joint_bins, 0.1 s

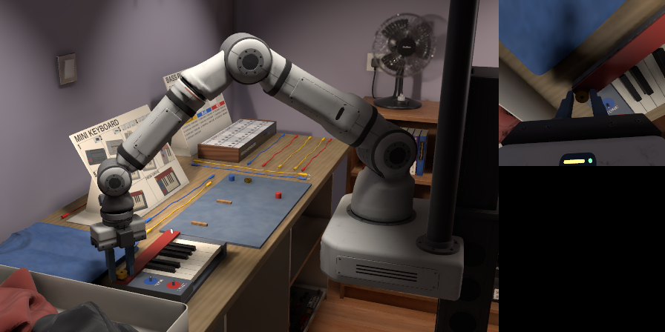R joints -32 51 85 0 44 -112, 586 329 64, 0 0 -100, -59 -81 0, 31. Torso joints 518. Base. Camera -66 1389 718, 30 -90 -32, -95 -32 0

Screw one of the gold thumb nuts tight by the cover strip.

128 128 128 128 128 96 72 128 128 128 128
